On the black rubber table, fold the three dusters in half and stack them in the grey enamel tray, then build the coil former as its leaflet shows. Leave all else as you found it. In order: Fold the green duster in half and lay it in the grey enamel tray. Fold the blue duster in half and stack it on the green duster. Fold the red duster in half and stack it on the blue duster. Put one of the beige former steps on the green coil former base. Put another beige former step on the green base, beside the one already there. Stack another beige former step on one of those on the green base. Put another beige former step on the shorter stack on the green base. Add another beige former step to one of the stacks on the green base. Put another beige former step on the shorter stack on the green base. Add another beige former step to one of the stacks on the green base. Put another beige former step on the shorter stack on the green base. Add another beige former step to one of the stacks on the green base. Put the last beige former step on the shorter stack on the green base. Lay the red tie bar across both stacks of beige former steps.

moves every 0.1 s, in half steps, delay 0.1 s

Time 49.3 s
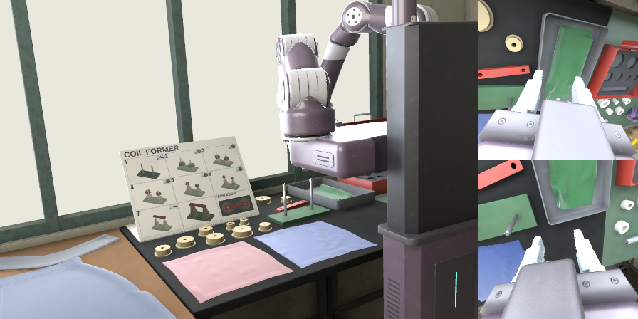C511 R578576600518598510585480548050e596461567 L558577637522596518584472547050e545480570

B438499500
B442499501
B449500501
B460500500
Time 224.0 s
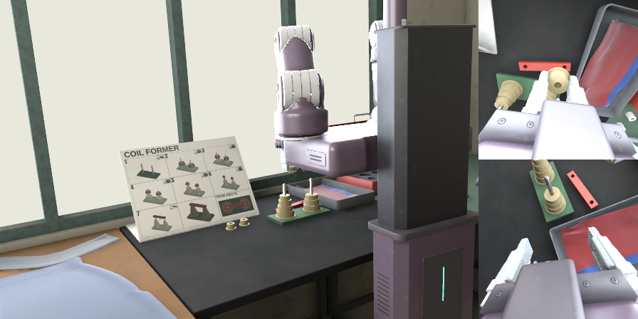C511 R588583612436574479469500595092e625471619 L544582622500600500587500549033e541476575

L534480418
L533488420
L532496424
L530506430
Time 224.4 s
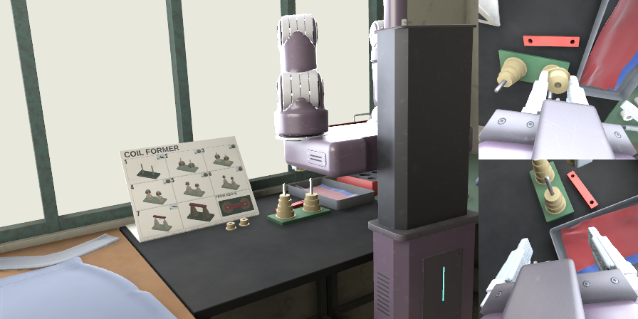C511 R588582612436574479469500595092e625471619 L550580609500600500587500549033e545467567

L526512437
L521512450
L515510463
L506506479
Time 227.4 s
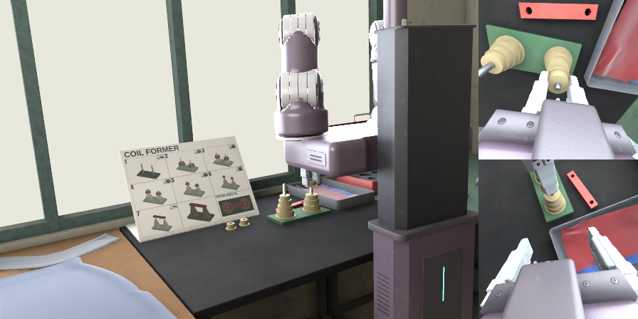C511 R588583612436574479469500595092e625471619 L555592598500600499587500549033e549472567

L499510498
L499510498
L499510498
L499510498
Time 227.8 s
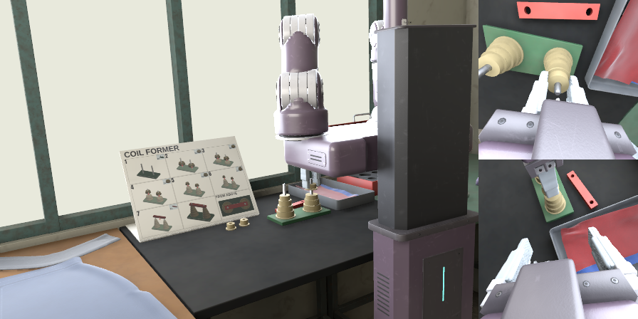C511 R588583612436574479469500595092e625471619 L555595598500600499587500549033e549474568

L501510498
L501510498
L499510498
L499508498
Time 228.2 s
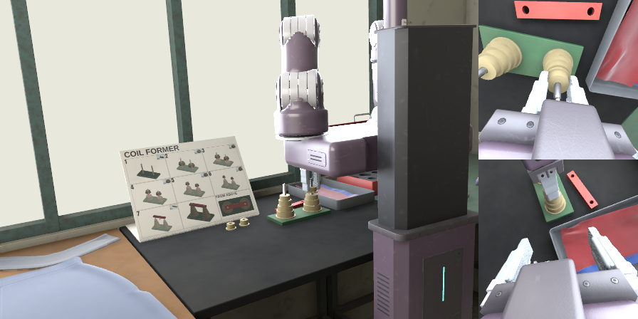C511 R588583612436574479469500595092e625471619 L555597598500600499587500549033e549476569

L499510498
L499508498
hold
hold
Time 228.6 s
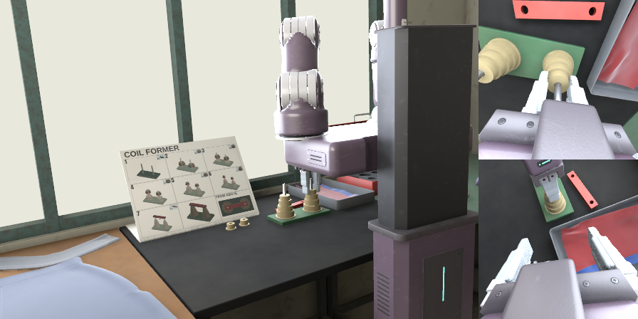C511 R588583612436574479469500595092e625471619 L555599598500600499587500549033e549477570

L501500498502502501510
L501500498502502501516
hold
L499498498
L499494498
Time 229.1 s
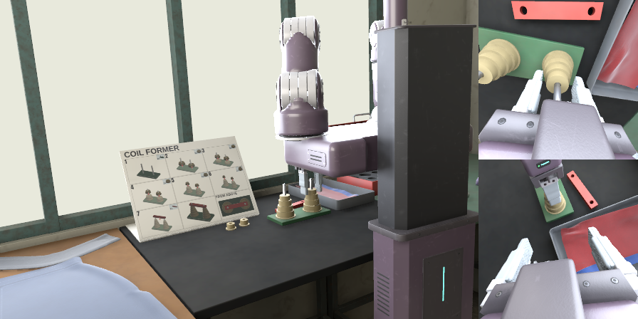C511 R588583612436574479469500595092e625471619 L555599598500600500587500549049e549477570

L499492498
hold
hold
hold
L499482498
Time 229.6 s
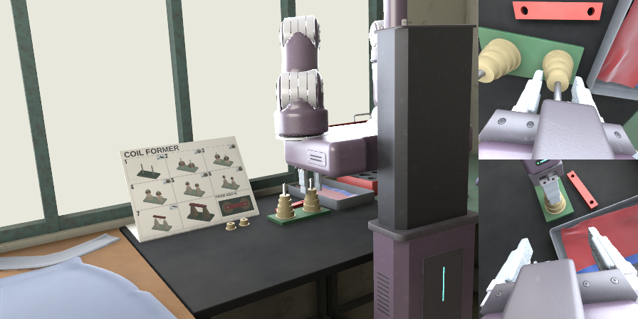C511 R588583612436574479469500595092e625471619 L555598598500600500587500549049e549477570

L499462498
L499442498
L495434495500500500496
L478440490
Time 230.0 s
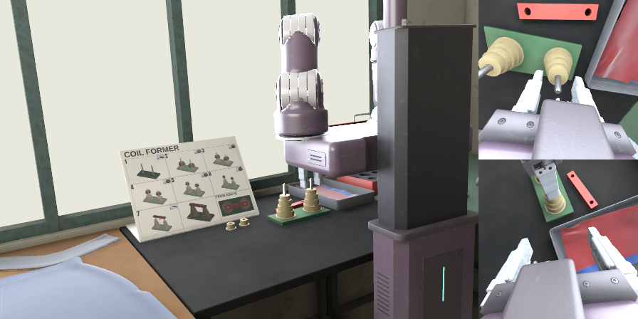C511 R588583612436574479469500595092e625471619 L555588598500600501587500549045e548469565

L456454479
L432472470499500502500
L414486465
L407494463
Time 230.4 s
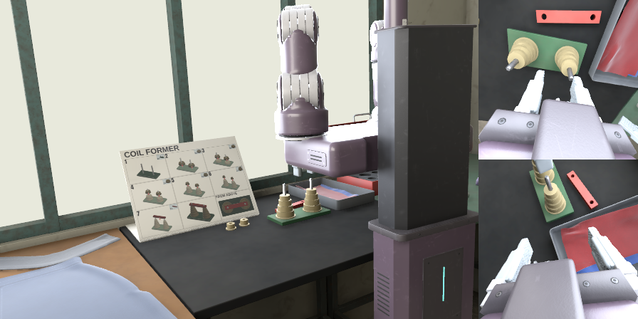C511 R588583612436574479469500595092e625471619 L545581593500600501587500548045e540462560

L406498465499500502497
L407500467499500502497
L407502469e448502485
Re498500499 L410504472e449506483
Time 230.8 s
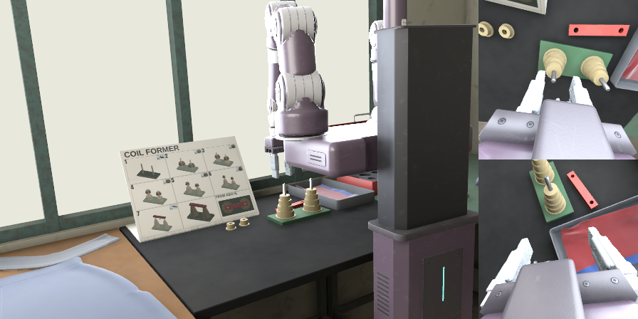C511 R588582612436574479469500595092e625471619 L526581587501600501587499548042e529460556

L414506473
L415518476
L417538476
L427556479
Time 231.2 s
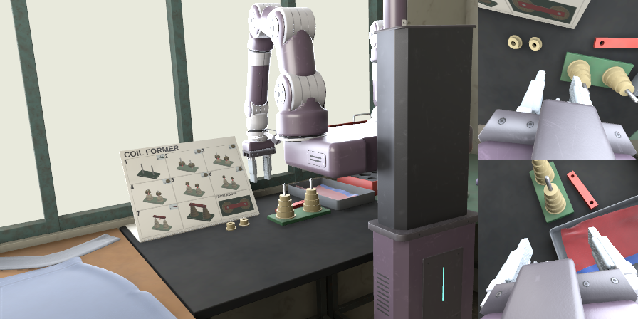C511 R588582612436574479469500595092e625471619 L506585581501600500587499548042e518464555

L440570483
L460580487
L477586491
L491584495
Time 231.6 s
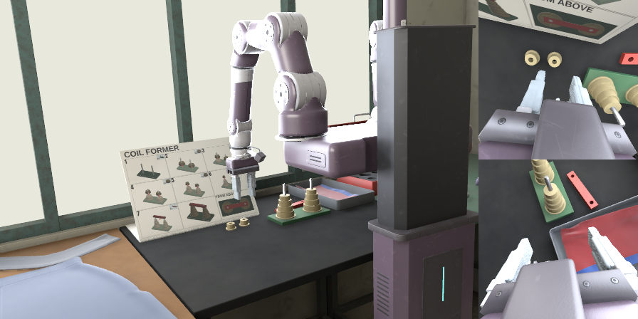C511 R588582612436574479469500595092e625471619 L498599579501600500587499549042e508477561

L497578497
L499560498
L501542498
L501522498
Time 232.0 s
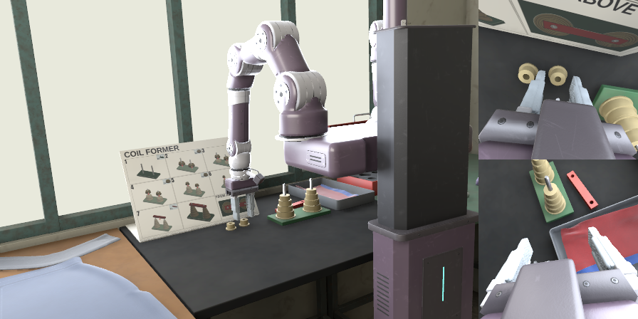C511 R588582612436574479469500595092e625471619 L497614579500600500587500549042e506489565

hold
hold
hold
L501500498
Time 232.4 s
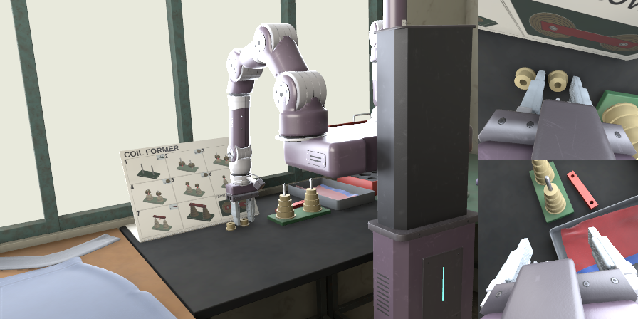C511 R588582612436574479469500595092e625471619 L497615579500600500587500549042e506490565

L501500498500500500492
hold
hold
hold
L501498498500500500466
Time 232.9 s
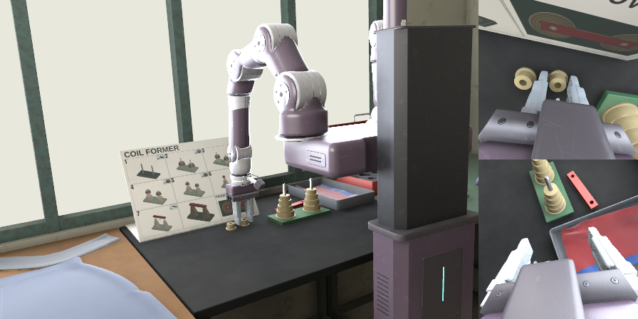C511 R588582612436574479469500595092e625471619 L497616579500600500587500549034e506490565

hold
hold
hold
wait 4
L501486498
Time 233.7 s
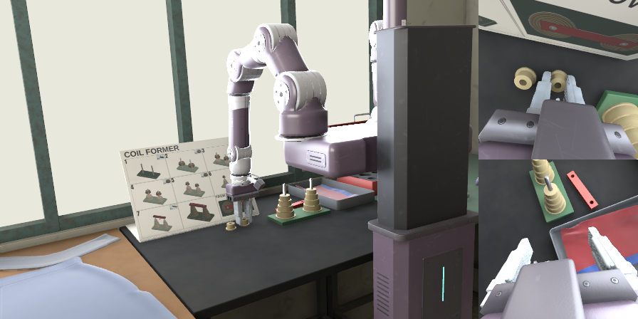C511 R588582612436574479469500595092e625471619 L497615579500600500587500549025e506490565

L501472498
L501454498
L501440498
L504428499
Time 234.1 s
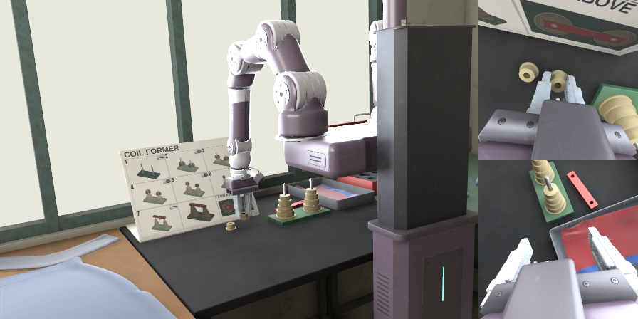C511 R588582612436574479469500595092e625471619 L497607579500600501587500549025e507482562

L508422500
L516422502
L522428502
L532438503
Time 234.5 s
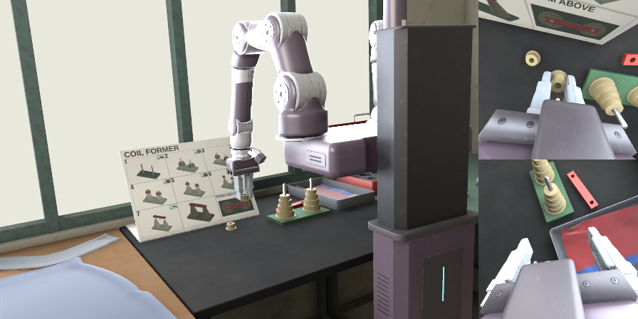C511 R588582612436574479469500595092e625471619 L500592580499600501587500549025e513469557

L546448505
L562456507
L573464508
L578478510
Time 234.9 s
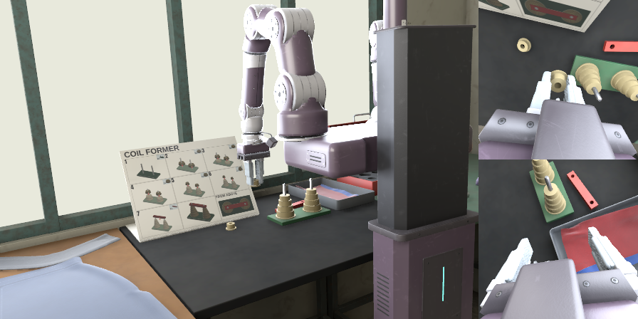C511 R588582612436574479469500595092e625471619 L512582581499600500587501549025e522461554

L576490509
L573500508
L566508508
L552510507
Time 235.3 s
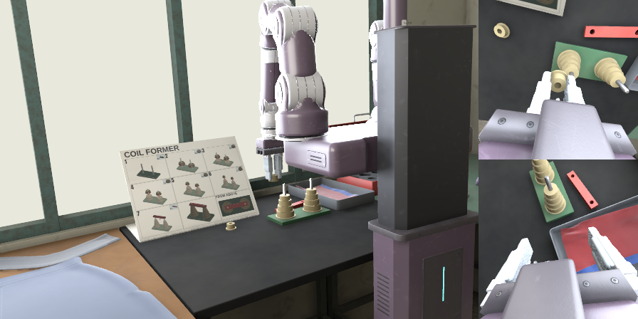C511 R588582612436574479469500595092e625471619 L526582584499600500587501549025e531460556

L538510505
L520506502
hold
hold
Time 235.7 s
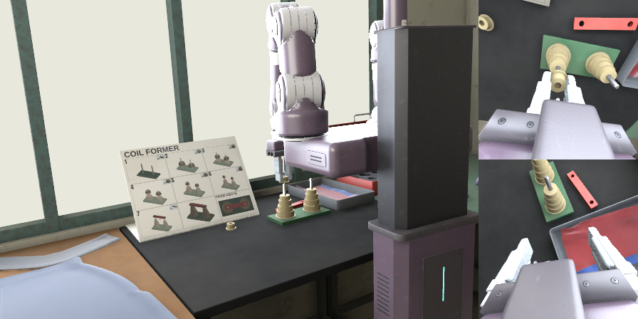C511 R588583612436574479469500595092e625471619 L531583584500600500587500549025e534462557

hold
hold
L499500498
L499502498
L499504498
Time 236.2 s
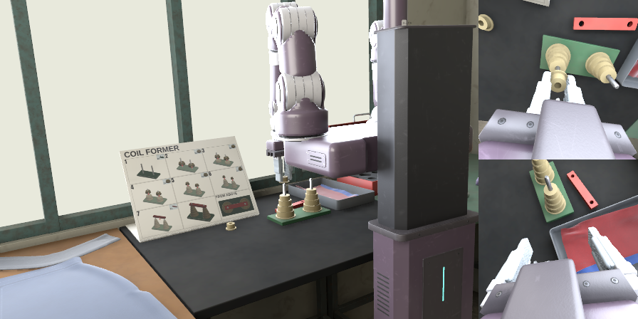C511 R588582612436574479469500595092e625471619 L531584584500600500587500549025e534462557

L501504498
L501504498
L501504498
L499506498
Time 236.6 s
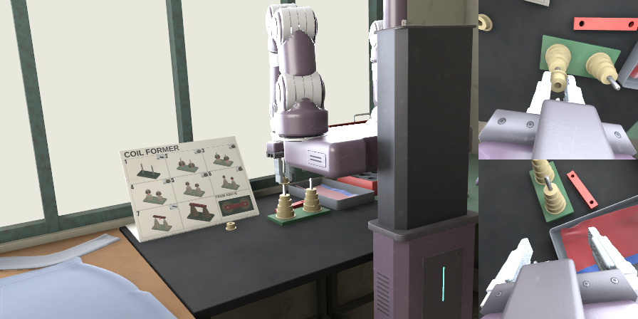C511 R588582612436574479469500595092e625471619 L531585584500600500587500549025e534463558

L499508498
L499508496
L501510498
L501510498
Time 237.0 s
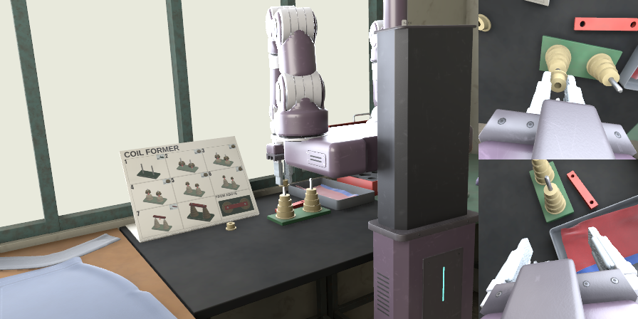C511 R588582612436574479469500595092e625471619 L531587584500600500587500549025e534464559

L499510498
L499510498
L501510498
L501510498
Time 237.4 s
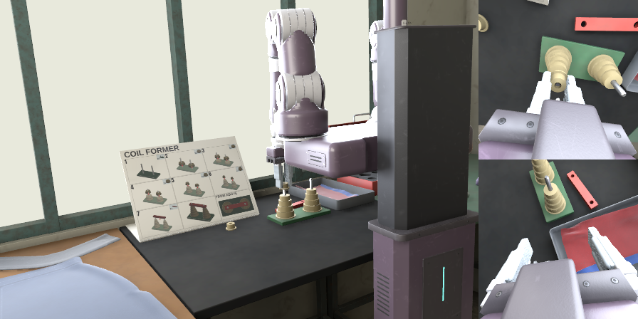C511 R588582612436574479469500595092e625471619 L531589584500600500587500549025e533466561

L499510498
L499510498
L501510498
L501510498
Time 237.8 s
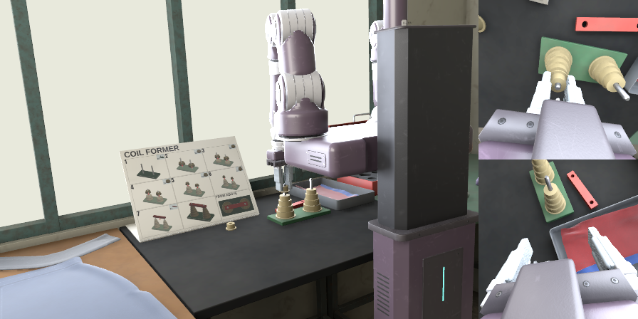C511 R588583612436574479469500595092e625471619 L531592584500600500587500549025e533468562

L501510498
L499512498
L499508498
hold
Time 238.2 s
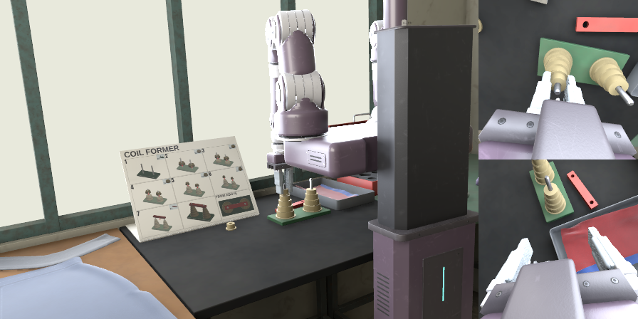C511 R588583612436574479469500595092e625471619 L531594584500600500587500549025e533470563

hold
L501500498500498500510
L501500498500498500516
hold
hold
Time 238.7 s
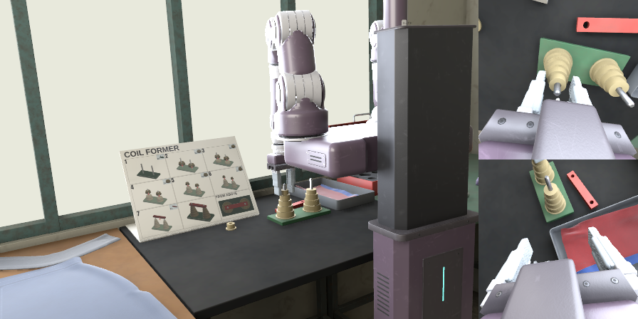C511 R588583612436574479469500595092e625471619 L531594584500600500587500549041e533470563

L499496498
L499492498
hold
hold
hold
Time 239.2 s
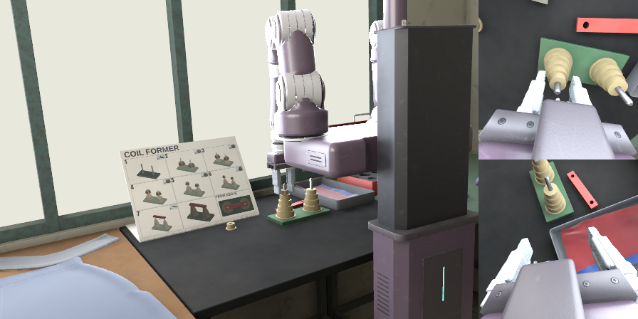C511 R588582612436574479469500595092e625471619 L531593584500600500587500549041e533469563

L501484498501502498500
L501468498
L499456496
L490452493
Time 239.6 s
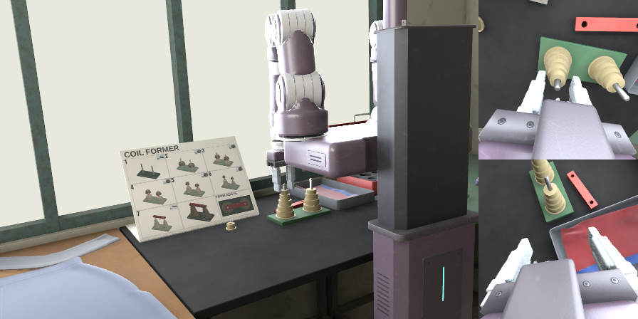C511 R588583612436574479469500595092e625471619 L531589584500600500587499549041e533465560

L458460486
L425474479
L410490474
L408502474
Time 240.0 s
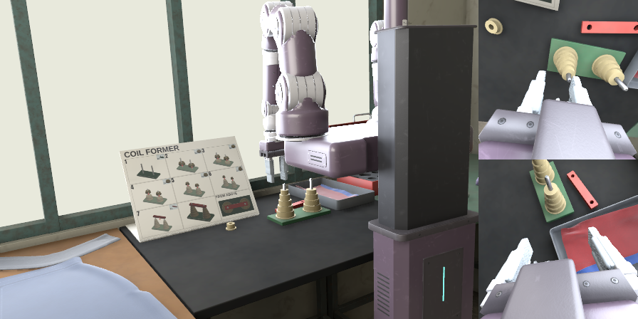C511 R588582612436574479469500595092e625471619 L519582581501600501587499549041e525460554

L408514472
L406524471
L410532472499500504500
L416540474
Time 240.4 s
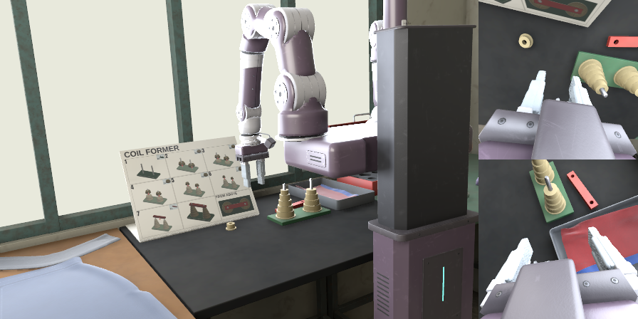C511 R588582612436574479469500595092e625471619 L500587575502600500587498548041e513464553

L431544478
L447550483
L462564487
L474578490
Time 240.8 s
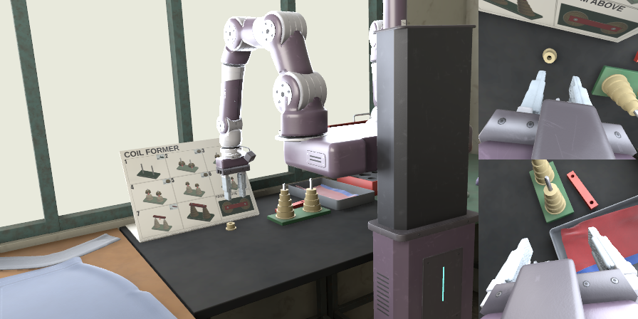C511 R588582612436574479469500595092e625471619 L490596572501600500587499549041e502474555

L485582494
L495576496
Re499500502 L499558498e491556510
L501540498
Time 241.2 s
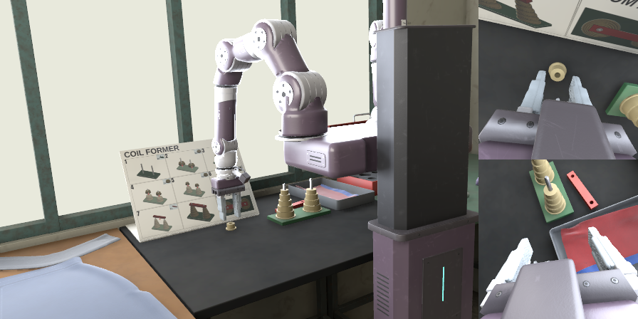C511 R588582612436574479469500595092e625470619 L487612572501600500587499548041e498488558

L501520498
L501508498
hold
hold
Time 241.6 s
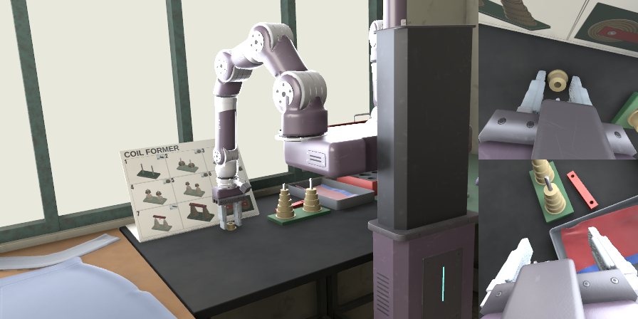C511 R588582612436574479469500595092e625471619 L487616572500600500587500548041e497490559

hold
hold
L502498499
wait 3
L500498500500500500493
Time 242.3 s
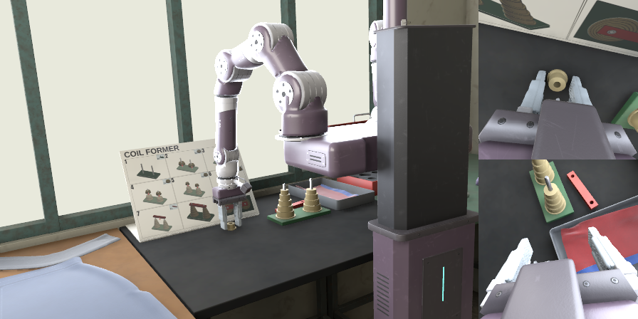C511 R588582612436574479469500595092e625471619 L487616572500600500587500548041e498490559

L498498499500500500460
L498498499
hold
hold
hold
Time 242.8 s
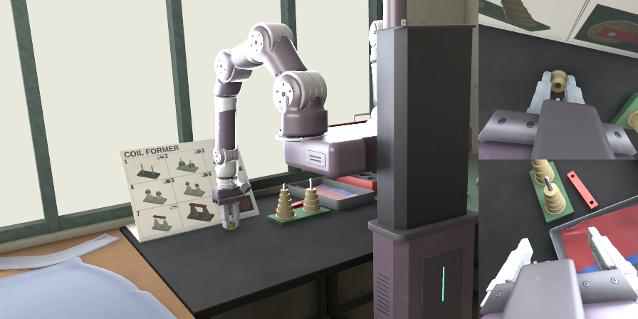C511 R588582612436574479469500595092e625471619 L487616572500600500587500549025e497490559

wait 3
L501484498
L501468498
L501450498
L502436499
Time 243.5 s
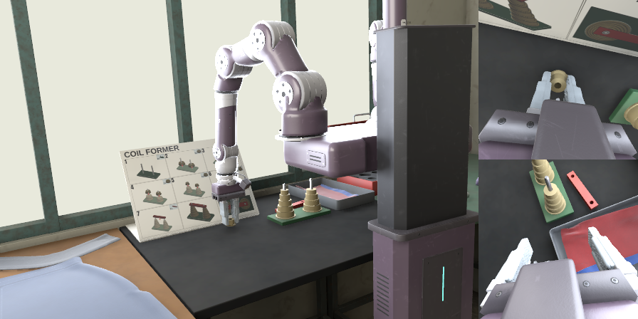C511 R588582612436574479469500595092e625471619 L487610572500600500587500549025e499485557

L506424500
L512418501
L520420504
L529428506
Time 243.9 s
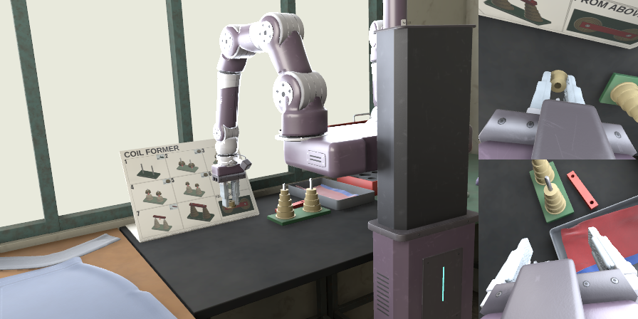C511 R588582612436574479469500595092e625471619 L489594572500600500587500548025e504471553

L542442512
L553452517
L568460524
L580466525
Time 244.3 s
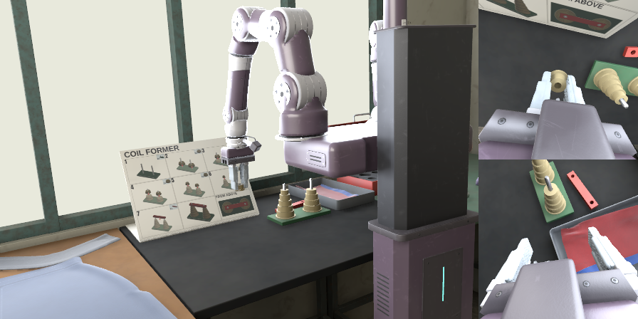C511 R588582612436574479469500595092e625471619 L501583577499600500587501549025e514462551

L584478528
L582486527
L579494529
L579498529
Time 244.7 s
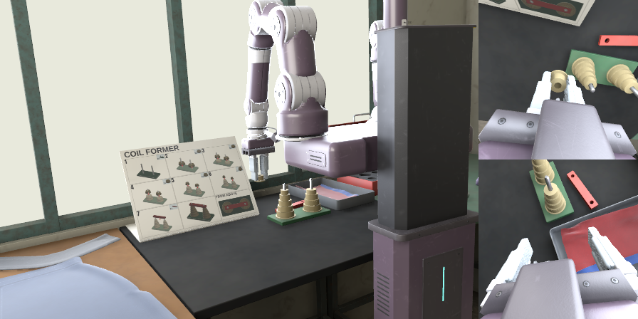C511 R588582612436574479469500595092e625471619 L518580583499600499587501549025e525460553

L580500527
L582498527
L581498529
L579500529501500496500
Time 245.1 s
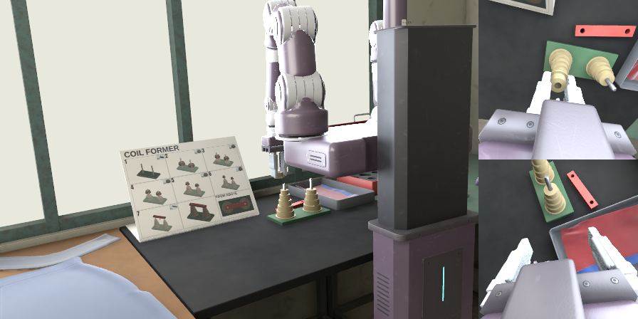C511 R588582612436574479469500595092e625471619 L532580588499600499587501548025e535460557

L579500529
L577502528
L571506527
L564512524
